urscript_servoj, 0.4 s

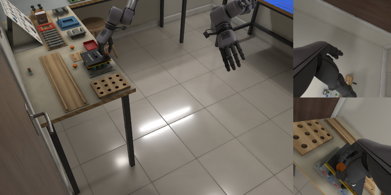R joints -34 10 100 -20 -36 48, 257 -364 899, -1 1 -100, 89 -46 -1, 19, tips 15 30 124, 22 65 125, 5 64 125, -12 42 56, -27 39 52. L joints -10 20 122 159 57 -169, 480 332 1119, 34 53 -78, -92 2 -39, 96, tips 15 12 123, 26 -105 124, 5 -106 125, -16 -106 122, -40 -102 103. Torso joints 698. Base. Camera 1427 305 1778, -68 -25 -69, -32 95 -2
servoj([-0.5921, 0.1679, 1.7370, -0.3497, -0.6285, 0.8385]) # right
rq_move(204) # right
set_thumb([0.015, 0.030, 0.124]) # right
set_index([0.022, 0.065, 0.125]) # right
set_middle([0.005, 0.064, 0.125]) # right
set_ring([-0.012, 0.042, 0.056]) # right
set_little([-0.027, 0.039, 0.052]) # right
servoj([-0.1738, 0.3462, 2.1329, 2.7698, 0.9882, -2.9555]) # left
rq_move(0) # left
set_thumb([0.015, 0.012, 0.123]) # left
set_index([0.026, -0.105, 0.124]) # left
set_middle([0.005, -0.106, 0.125]) # left
set_ring([-0.016, -0.106, 0.122]) # left
set_little([-0.040, -0.102, 0.103]) # left
set_torso([0.698])
set_base([0.000, 0.000, 0.0000])

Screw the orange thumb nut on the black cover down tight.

servoj([-0.4071, -0.0176, 1.6173, -0.7154, -1.1777, 1.6575]) # right
rq_move(243) # right
set_thumb([0.016, 0.036, 0.122]) # right
set_index([0.022, 0.060, 0.124]) # right
set_middle([0.005, 0.059, 0.124]) # right
servoj([-0.1747, 0.3455, 2.1332, 2.7698, 0.9881, -2.9558]) # left
